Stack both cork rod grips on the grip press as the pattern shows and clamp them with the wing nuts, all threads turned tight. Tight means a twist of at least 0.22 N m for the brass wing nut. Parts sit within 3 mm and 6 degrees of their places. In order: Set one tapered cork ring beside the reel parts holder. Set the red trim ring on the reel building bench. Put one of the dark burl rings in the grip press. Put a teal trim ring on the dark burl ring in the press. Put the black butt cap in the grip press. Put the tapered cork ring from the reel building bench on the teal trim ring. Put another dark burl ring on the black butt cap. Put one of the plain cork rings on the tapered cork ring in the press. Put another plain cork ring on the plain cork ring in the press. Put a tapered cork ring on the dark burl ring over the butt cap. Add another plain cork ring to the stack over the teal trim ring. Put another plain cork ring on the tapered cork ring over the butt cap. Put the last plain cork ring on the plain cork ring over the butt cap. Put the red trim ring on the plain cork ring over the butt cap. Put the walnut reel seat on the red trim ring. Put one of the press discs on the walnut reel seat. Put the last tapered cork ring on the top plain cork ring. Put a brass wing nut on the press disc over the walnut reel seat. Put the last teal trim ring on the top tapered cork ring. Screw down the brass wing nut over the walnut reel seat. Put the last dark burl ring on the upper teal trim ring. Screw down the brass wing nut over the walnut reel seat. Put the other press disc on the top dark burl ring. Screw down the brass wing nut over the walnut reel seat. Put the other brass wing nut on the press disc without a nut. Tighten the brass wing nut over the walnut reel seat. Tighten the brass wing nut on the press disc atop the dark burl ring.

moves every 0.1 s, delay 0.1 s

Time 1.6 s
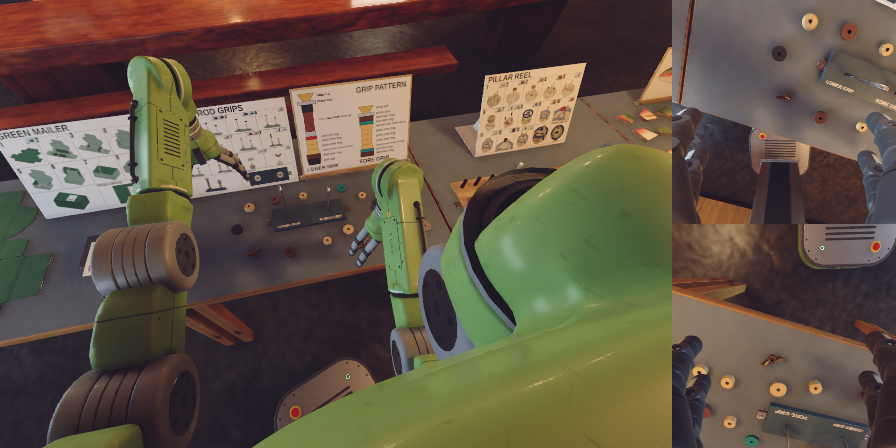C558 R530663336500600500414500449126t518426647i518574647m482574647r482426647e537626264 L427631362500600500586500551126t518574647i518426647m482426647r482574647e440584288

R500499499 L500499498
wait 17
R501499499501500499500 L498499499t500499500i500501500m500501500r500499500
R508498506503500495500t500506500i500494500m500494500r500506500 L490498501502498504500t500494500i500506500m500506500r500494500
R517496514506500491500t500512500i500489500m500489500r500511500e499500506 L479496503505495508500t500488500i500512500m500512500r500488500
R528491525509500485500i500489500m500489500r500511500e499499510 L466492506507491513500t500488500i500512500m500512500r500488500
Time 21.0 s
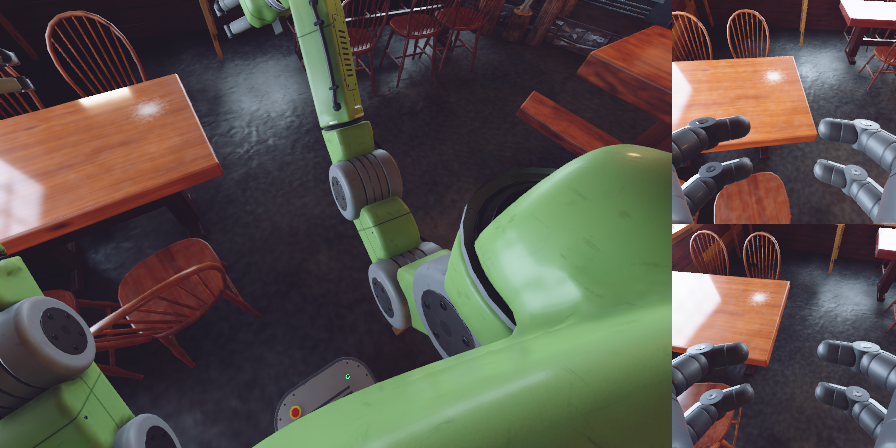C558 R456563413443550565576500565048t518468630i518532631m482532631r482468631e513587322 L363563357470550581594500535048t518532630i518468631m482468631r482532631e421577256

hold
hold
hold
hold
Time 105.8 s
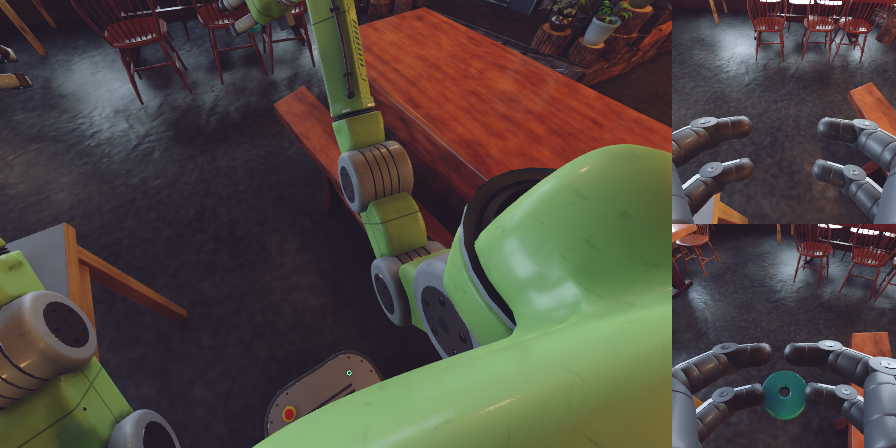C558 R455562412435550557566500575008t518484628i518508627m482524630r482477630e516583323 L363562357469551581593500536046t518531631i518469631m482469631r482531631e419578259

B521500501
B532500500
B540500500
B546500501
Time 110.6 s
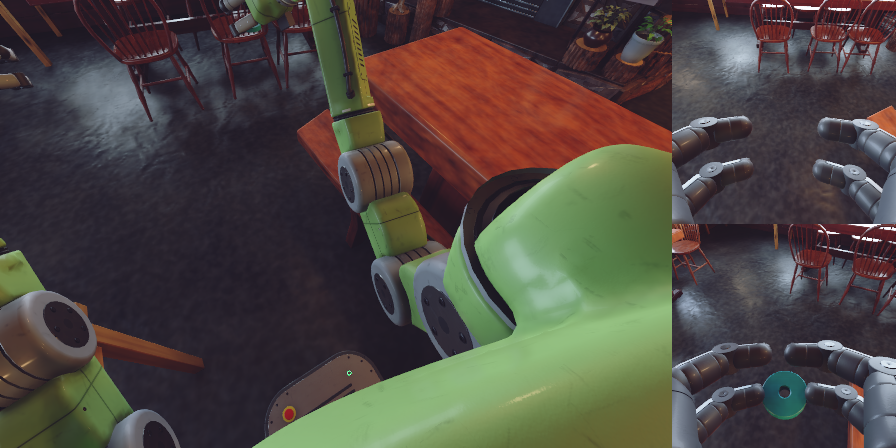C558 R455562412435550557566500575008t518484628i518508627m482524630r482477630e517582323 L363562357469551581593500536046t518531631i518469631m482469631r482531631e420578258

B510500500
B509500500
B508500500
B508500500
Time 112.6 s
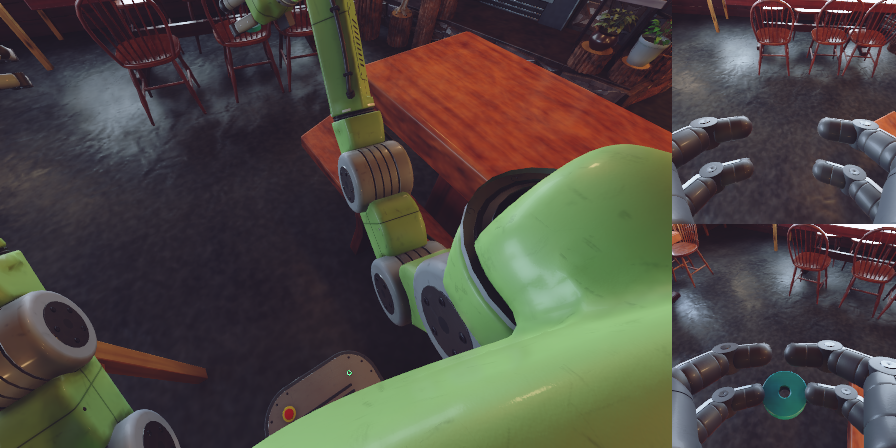C558 R455561413435550557566500575008t518484628i518508627m482524630r482477630e516583324 L363561358469550581593500536046t518531631i518469631m482469631r482531631e418578260

B542500501
B547500500
B548500500
B545500501
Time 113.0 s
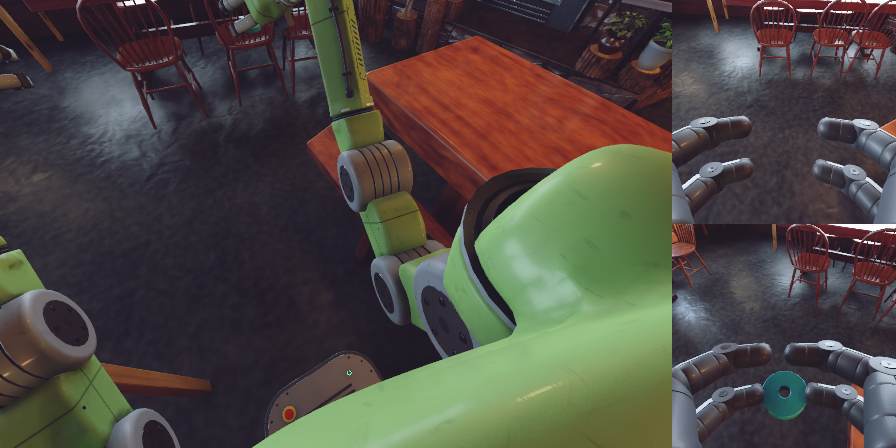C558 R455563413435550557566500575008t518484628i518508627m482524630r482477630e516582323 L363563358470551581593500536046t518531631i518469631m482469631r482531631e419578259

B539500501
B530500501
B520500500
hold
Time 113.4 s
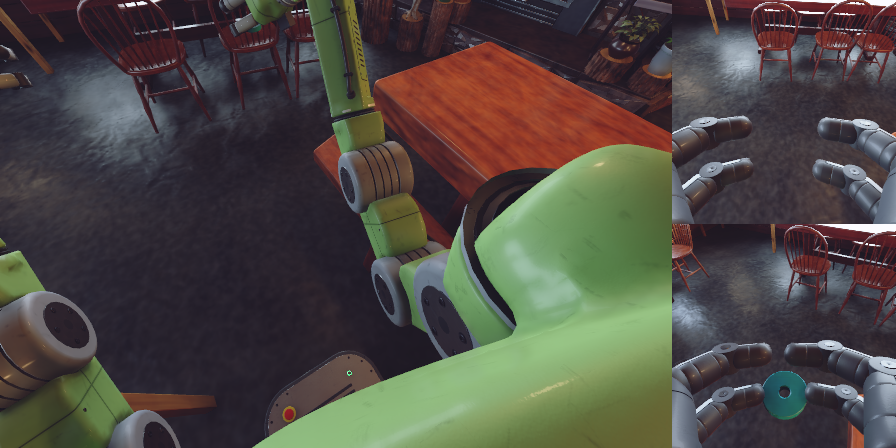C558 R456563412435550557566500575008t518484628i518508627m482524630r482477630e517582321 L363562357470551581593500536046t518531631i518469631m482469631r482531631e420578257

hold
B500500500
B502500500
B503500500
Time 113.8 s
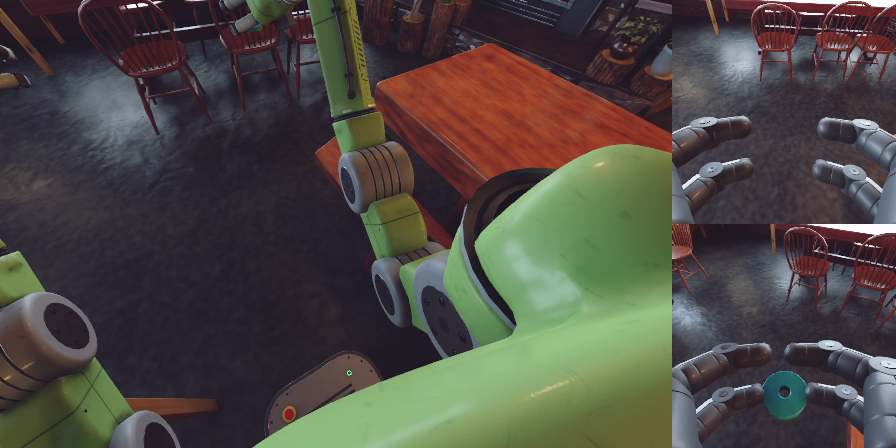C558 R455562412435550557566500575008t518484628i518508627m482524630r482477630e516583323 L363561357469550581593500536046t518531631i518469631m482469631r482531631e419578258

B504500500
B505500500
B506500500
B506500500
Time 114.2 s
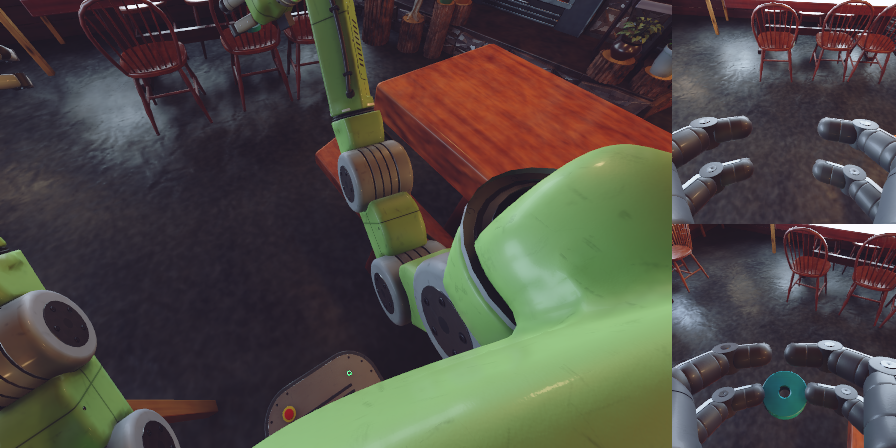C558 R455563412435550557566500575008t518484628i518508627m482524630r482477630e517582322 L363562358470551581593500536046t518531631i518469631m482469631r482531631e420578258

B506500500
B507500500
B508500500
B509500500
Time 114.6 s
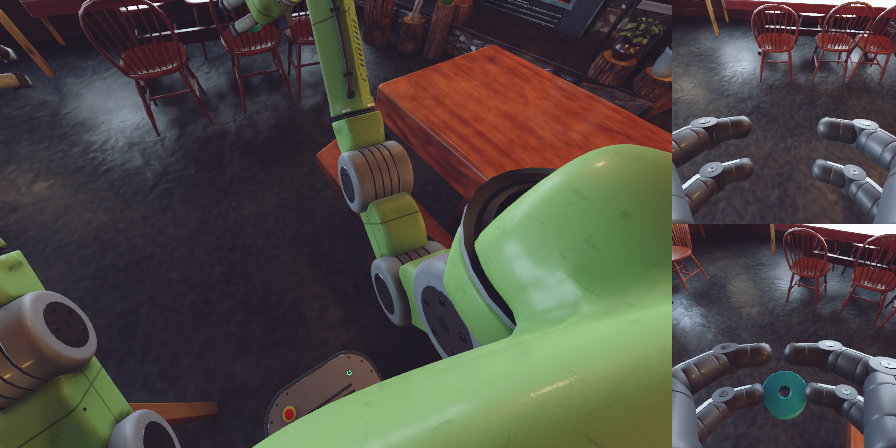C558 R455562412435550557566500575008t518484628i518508627m482524630r482477630e516583323 L363562357469550581593500536046t518531631i518469631m482469631r482531631e419578259

B509500500
B510500500
B510500501
B511500501
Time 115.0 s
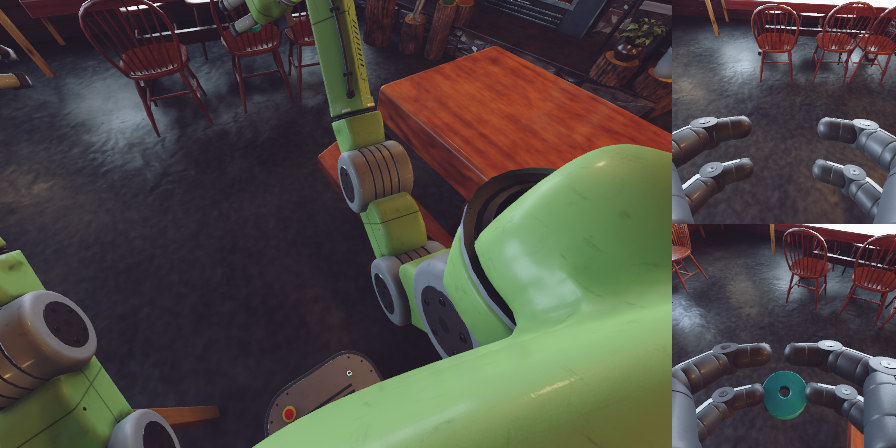C558 R455562412435550557566500575008t518484628i518508627m482524630r482477630e517582323 L363562357469551581593500536046t518531631i518469631m482469631r482531631e420578258

B511500500
B511500500
B511500500
B512500500
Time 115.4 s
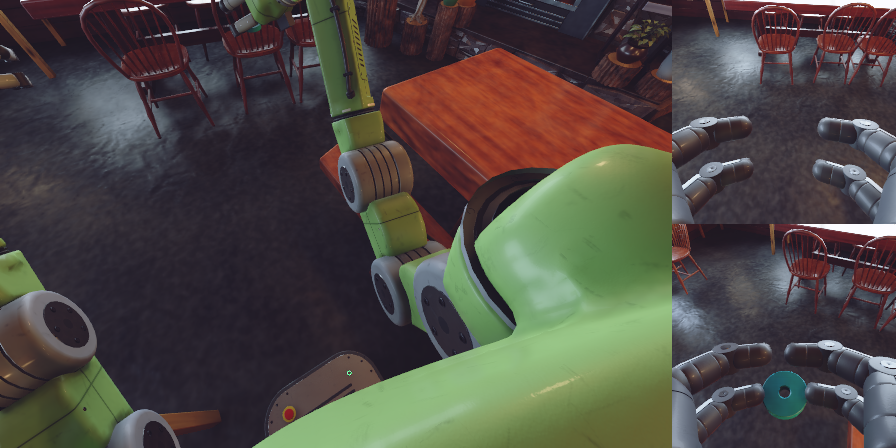C558 R455562412435550557566500575008t518484628i518508627m482524630r482477630e516583323 L363562357469551581593500536046t518531631i518469631m482469631r482531631e419578259

B512500500
B512500500
B511500500
B511500500
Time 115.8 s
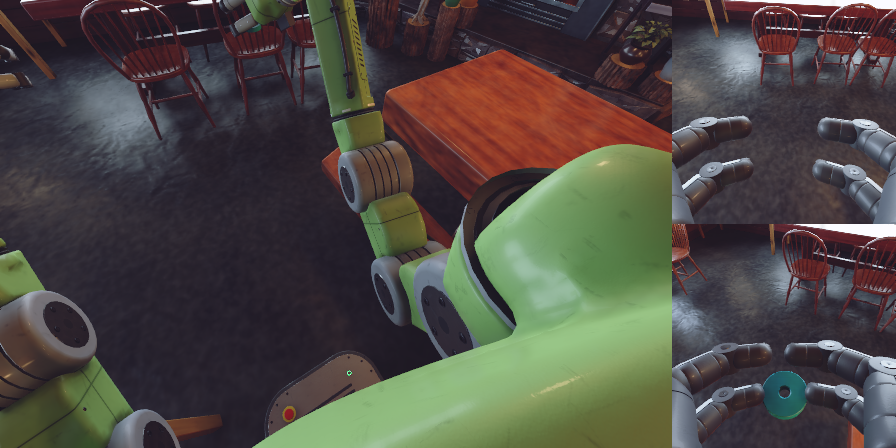C558 R455562412435550557566500575008t518484628i518508627m482524630r482477630e516583323 L363562357469551581593500536046t518531631i518469631m482469631r482531631e419578258

B511500500
B511500500
B511500500
B511500501
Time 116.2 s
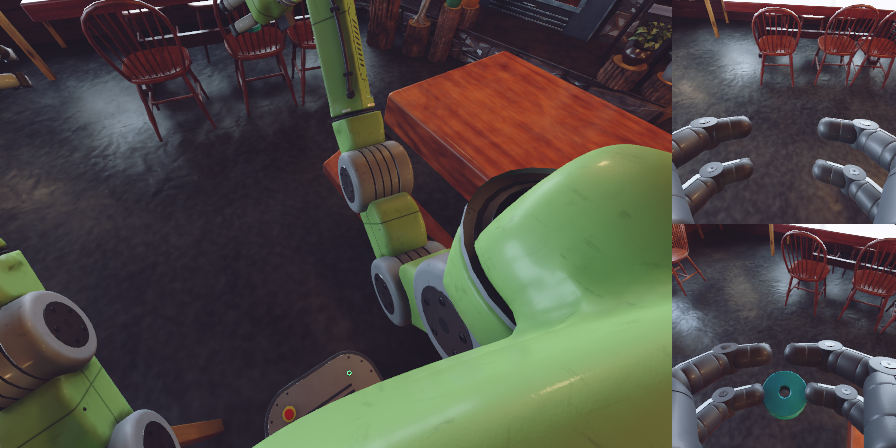C558 R455562412435550557566500575008t518484628i518508627m482524630r482477630e516583323 L363562357469551581593500536046t518531631i518469631m482469631r482531631e419578259

B510500501
B509500500
B509500500
B509500500
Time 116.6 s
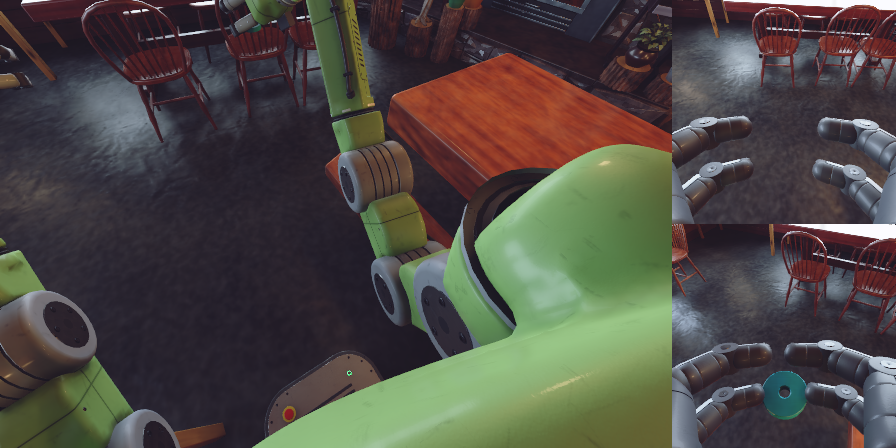C558 R455562412435550557566500575008t518484628i518508627m482524630r482477630e517582322 L363562357469551581593500536046t518531631i518469631m482469631r482531631e420578258

B508500500
B507500500
B506500500
B506500500
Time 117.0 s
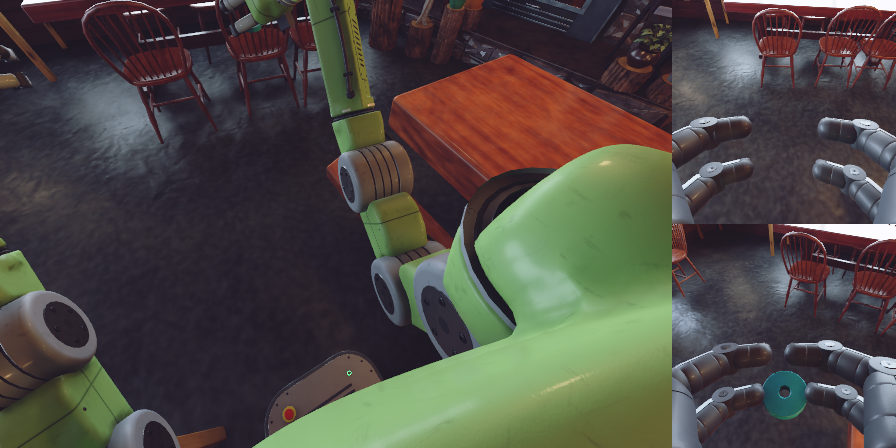C558 R455562412435550557566500575008t518484628i518508627m482524630r482477630e517582323 L363562357469551581593500536046t518531631i518469631m482469631r482531631e420578258

B505500500
B504500500
B503500500
B503500500
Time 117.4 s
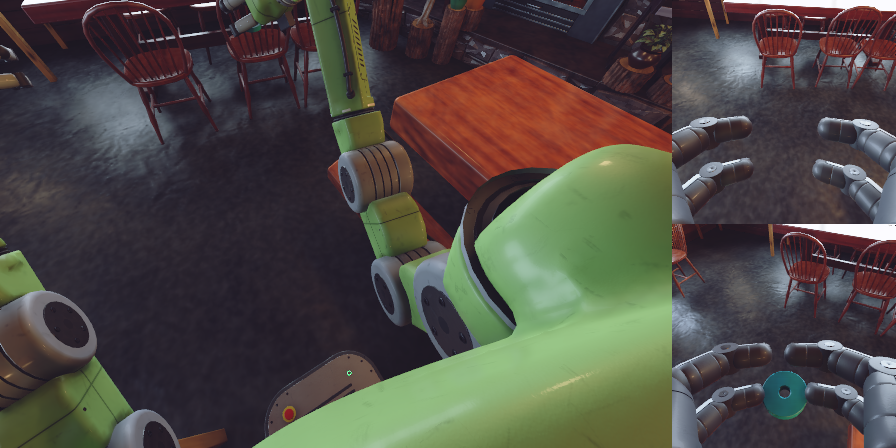C558 R455562412435550557566500575008t518484628i518508627m482524630r482477630e517582323 L363562357469551581593500536046t518531631i518469631m482469631r482531631e420578258

hold
hold
hold
hold
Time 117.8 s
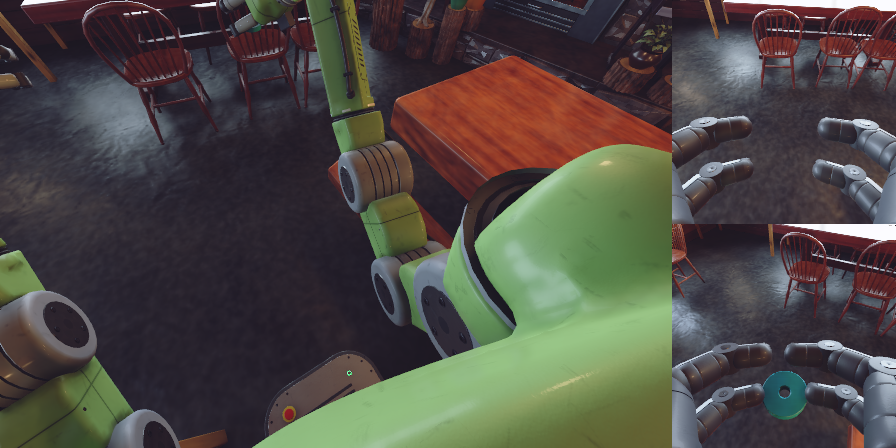C558 R455562412435550557566500575008t518484628i518508627m482524630r482477630e517582322 L363562357469551581593500536046t518531631i518469631m482469631r482531631e420578258

hold
B502500501
B504500503
B507500505
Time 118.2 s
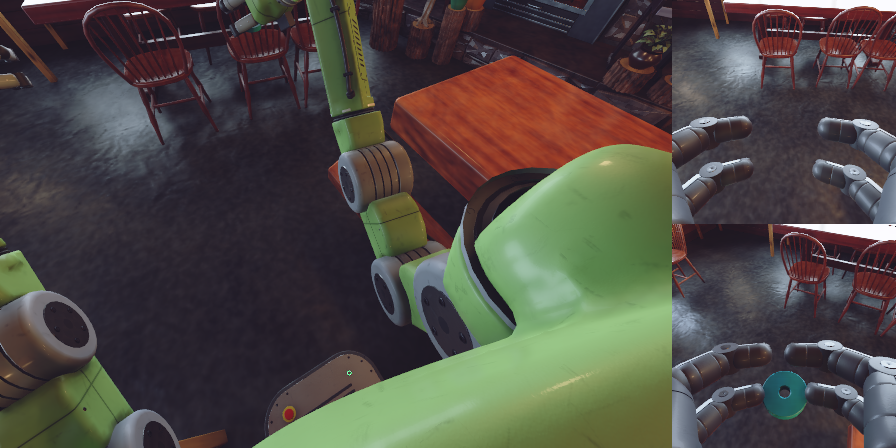C558 R455562412435550557566500575008t518484628i518508627m482524630r482477630e516583323 L363562357469550581593500536046t518531631i518469631m482469631r482531631e419578259

B509500507
B512500509
B514499511
B517499513
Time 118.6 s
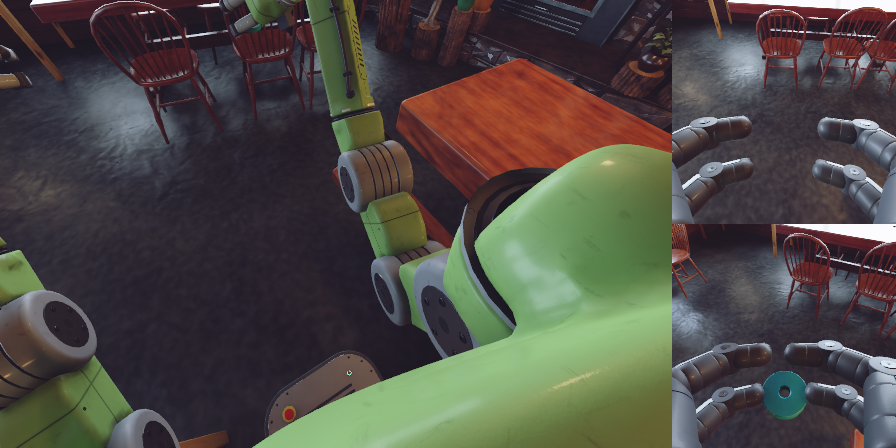C558 R455562412435550557566500575008t518484628i518508627m482524630r482477630e516582323 L363562358469551581593500536046t518531631i518469631m482469631r482531631e419578259

B520500515
B522500516
B524500518
B527499520
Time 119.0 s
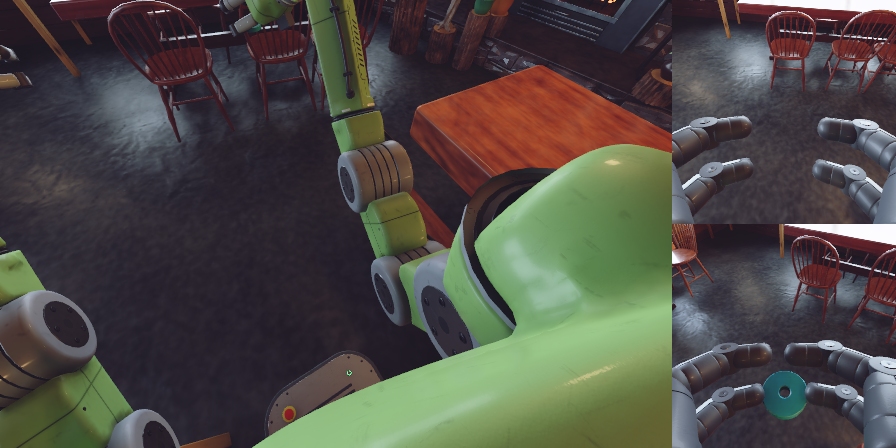C558 R455562412435550557566500575008t518484628i518508627m482524630r482477630e516583323 L363562358469550581593500536046t518531631i518469631m482469631r482531631e419578259

B529499522
B531499523
B534500525
B536500527
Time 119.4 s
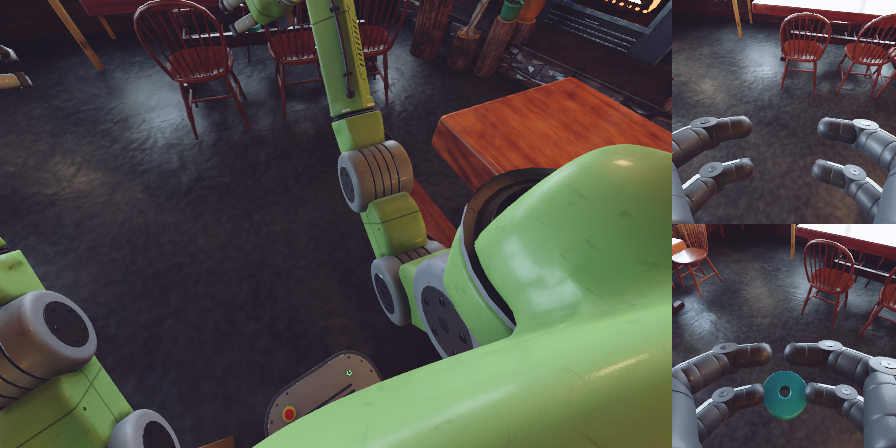C558 R455562412435550557566500575008t518484628i518508627m482524630r482477630e516582323 L363562357469551581593500536046t518531631i518469631m482469631r482531631e419578259

B538500529
B540500530
B542500531
B543500533
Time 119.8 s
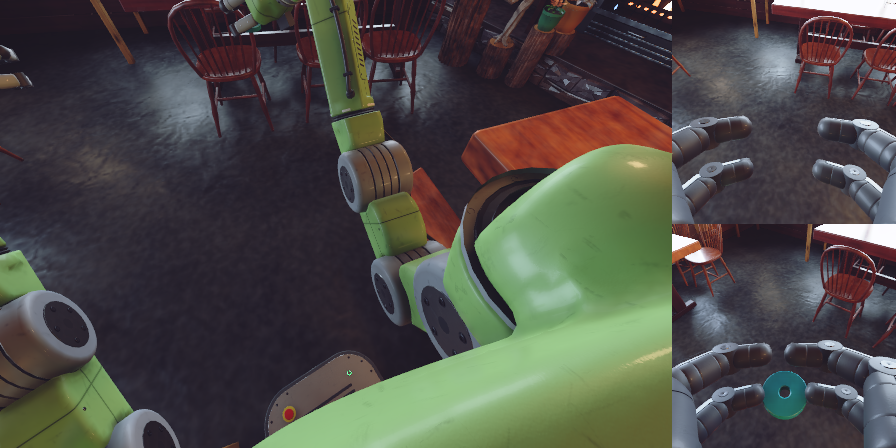C558 R455562412435550557566500575008t518484628i518508627m482524630r482477630e516582323 L363562358469551581593500536046t518531631i518469631m482469631r482531631e419578259

B545500534
B547500535
B549500536
B551500538
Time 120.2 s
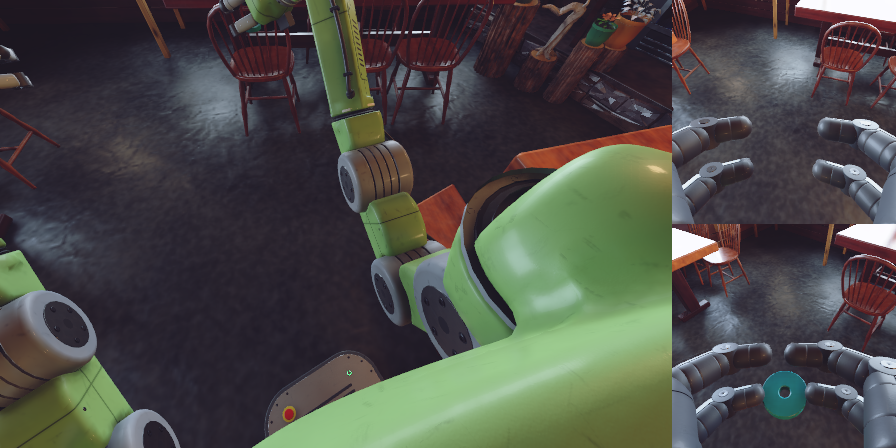C558 R455562412435550557566500575008t518484628i518508627m482524630r482477630e516582323 L363562357469551581593500536046t518531631i518469631m482469631r482531631e419578259

B552500539
B553500540
B554500541
B555500542
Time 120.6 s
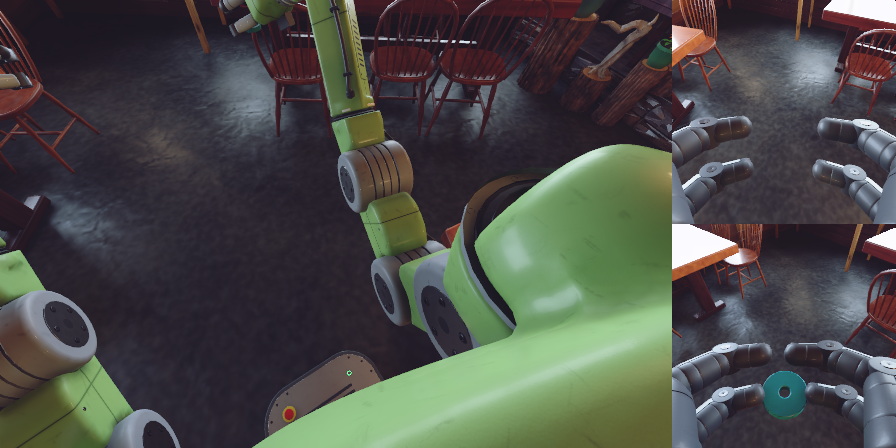C558 R455562412435550557566500575008t518484628i518508627m482524630r482477630e516582323 L363562357469551581593500536046t518531631i518469631m482469631r482531631e419578258

B557500542
B558501543
B559501544
B559501544
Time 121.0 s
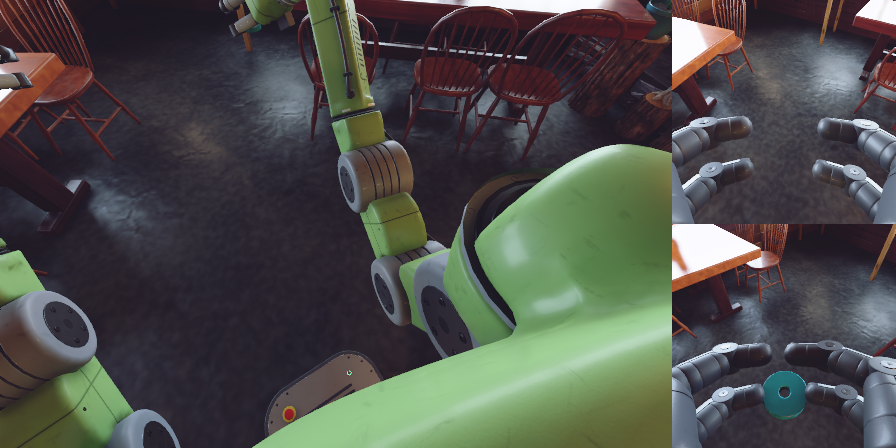C558 R455562412435550557566500575008t518484628i518508627m482524630r482477630e516582323 L363562357469550581593500536046t518531631i518469631m482469631r482531631e419578259

B560500545
B560500545
B561500546
B561501546
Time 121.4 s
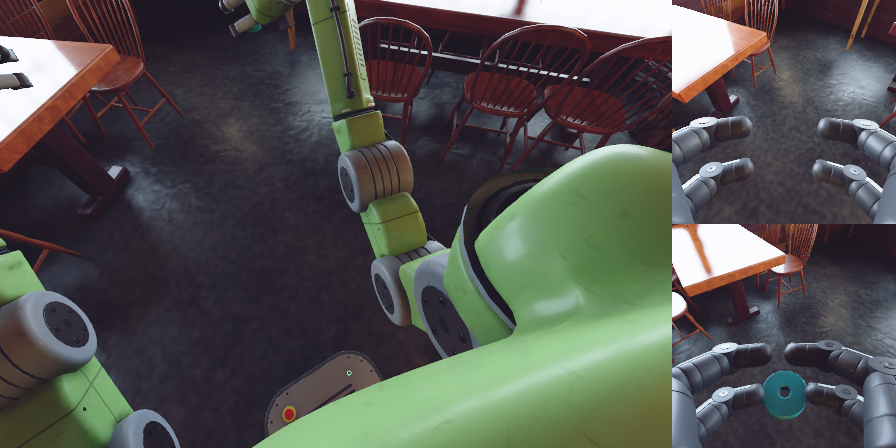C558 R455562412435550557566500575008t518484628i518508627m482524630r482477630e516582323 L363562357469551581593500536046t518531631i518469631m482469631r482531631e419578258

B561501546
B561501546
B562500546
B561500546
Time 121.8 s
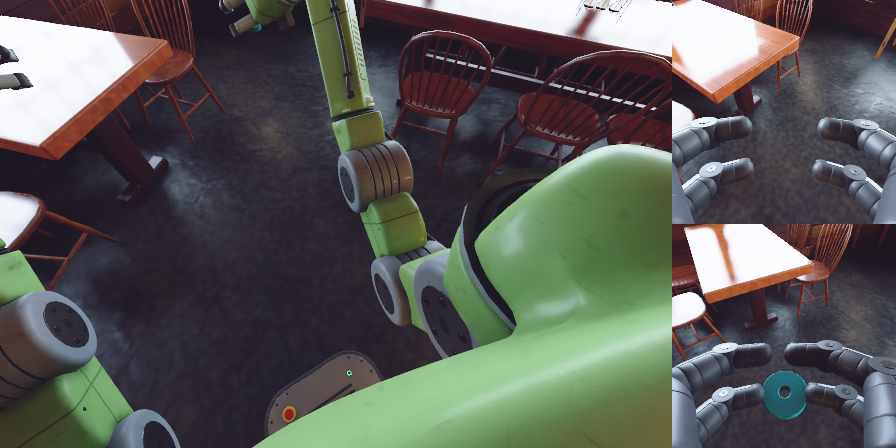C558 R455562412435550557566500575008t518484628i518508627m482524630r482477630e516582323 L363562357469551581593500536046t518531631i518469631m482469631r482531631e419578258

B561501546
B560501545
B560500545
B560500545
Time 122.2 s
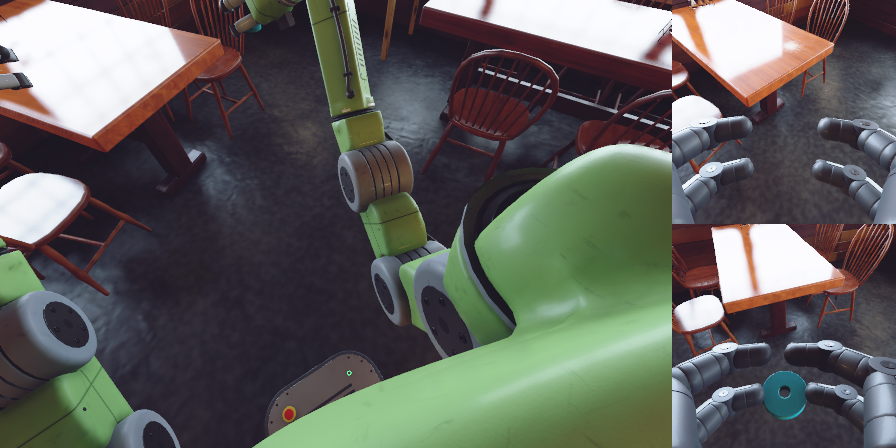C558 R455562412435550557566500575008t518484628i518508627m482524630r482477630e516582322 L363562357469551581593500536046t518531631i518469631m482469631r482531631e419578258

B559501544
B558501543
B557500543
B555500542
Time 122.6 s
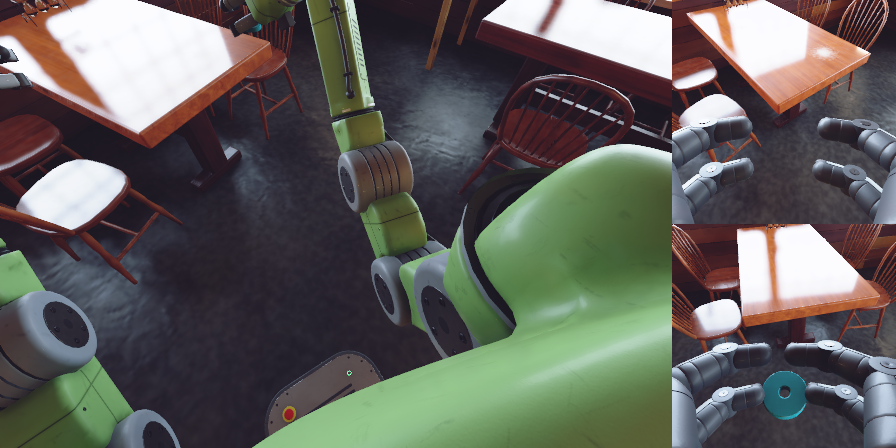C558 R455562412435550557566500575008t518484628i518508627m482524630r482477630e516582322 L363562357469551581593500536046t518531631i518469631m482469631r482531631e419578258

B555500541
B554500540
B552500539
B551500538
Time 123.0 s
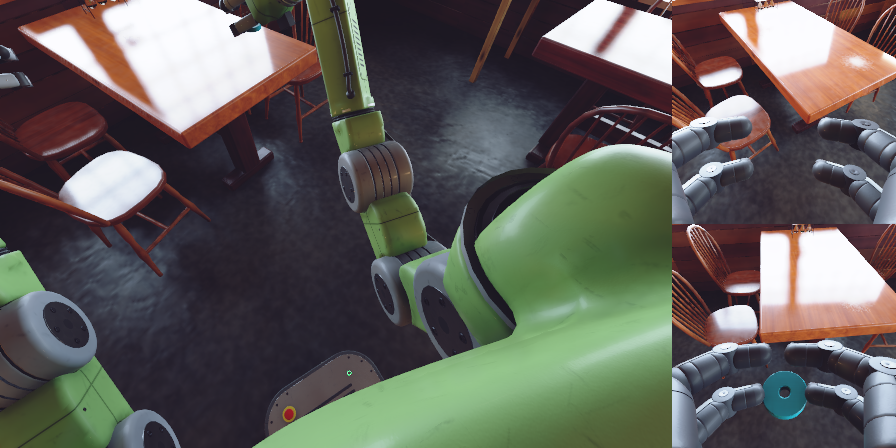C558 R455562412435550557566500575008t518484628i518508627m482524630r482477630e516583323 L363562357469551581593500536046t518531631i518469631m482469631r482531631e419578258

B549500537
B548500536
B546500535
B544500533
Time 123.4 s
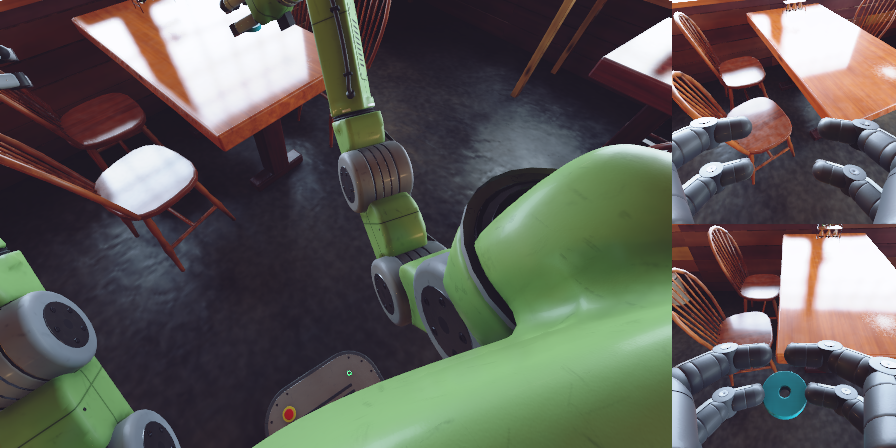C558 R455562412435550557566500575008t518484628i518508627m482524630r482477630e517582322 L363562357469551581593500536046t518531631i518469631m482469631r482531631e420578258

B542500531
B541500530
B538500529
B536500527
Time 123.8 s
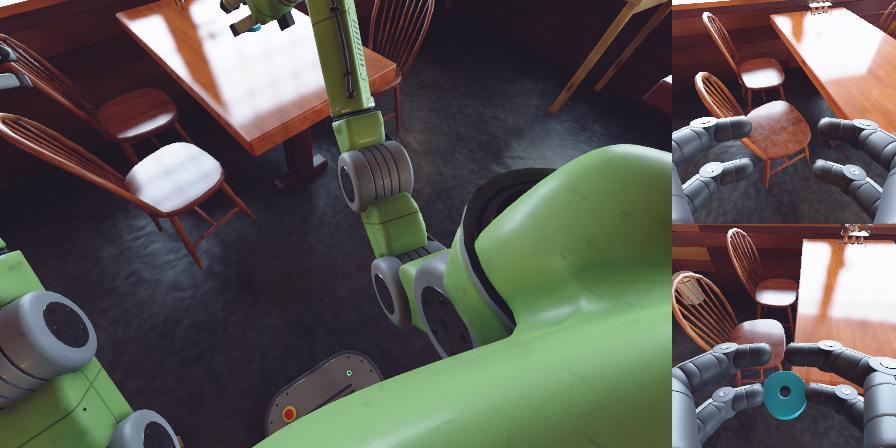C558 R455562412435550557566500575008t518484628i518508627m482524630r482477630e517582322 L363562357469551581593500536046t518531631i518469631m482469631r482531631e419578258

B534500526
B532500524
B529500522
B527499520
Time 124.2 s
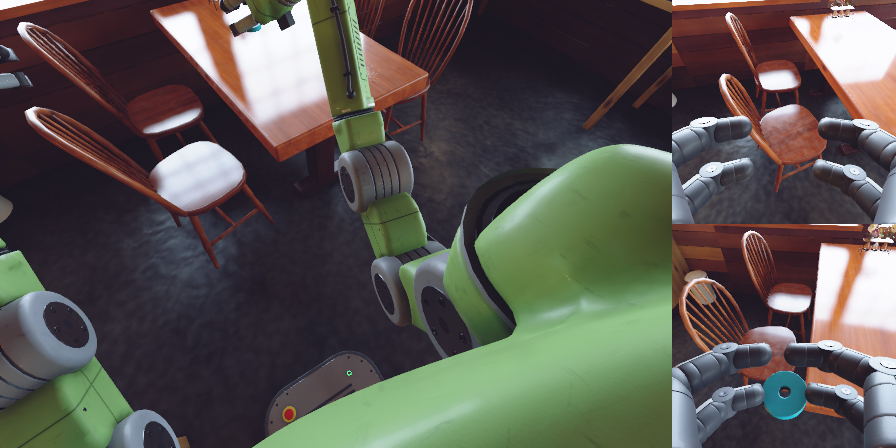C558 R455562412435550557566500575008t518484628i518508627m482524630r482477630e517582322 L363562357469551581593500536046t518531631i518469631m482469631r482531631e420578258

B525499519
B523499517
B520500515
B518500513
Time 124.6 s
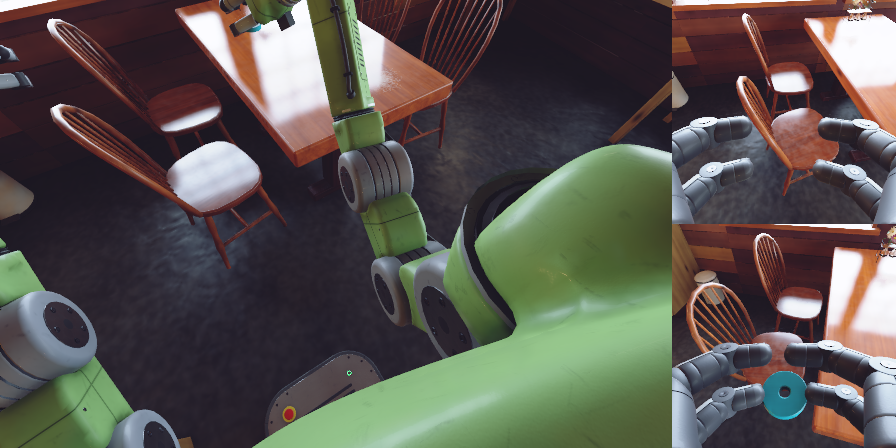C558 R455562412435550557566500575008t518484628i518508627m482524630r482477630e517582322 L363562357469551581593500536046t518531631i518469631m482469631r482531631e420578258

B515500512
B512500509
B510500507
B508499505
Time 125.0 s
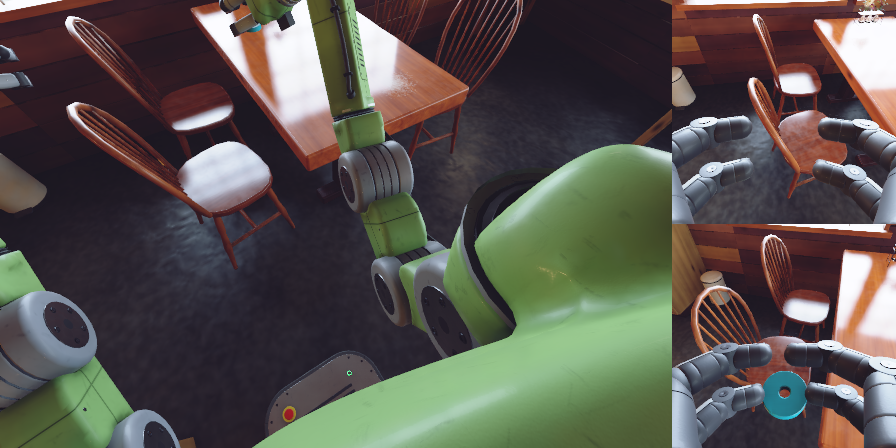C558 R455562412435550557566500575008t518484628i518508627m482524630r482477630e517582322 L363562357470551581593500536046t518531631i518469631m482469631r482531631e420578258

B505499504
hold
B501500501
B503500502
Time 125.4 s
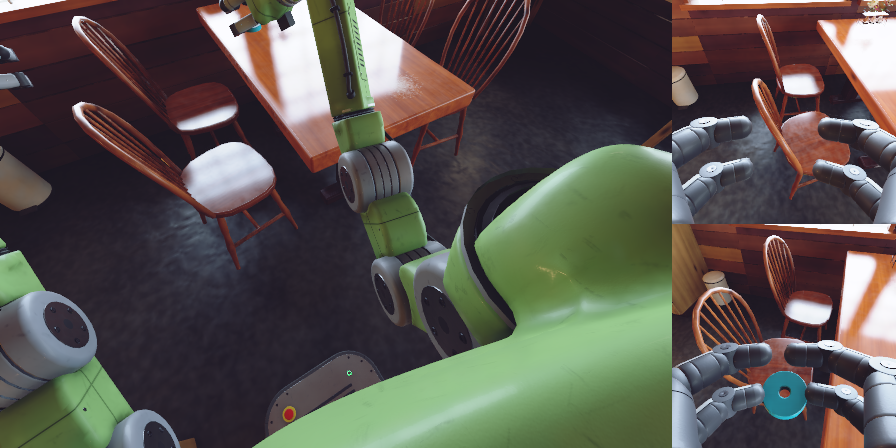C558 R455562412435550557566500575008t518484628i518508627m482524630r482477630e517582322 L363562357469551581593500536046t518531631i518469631m482469631r482531631e420578258

B506500505
B508501507
B511500508
B514500510
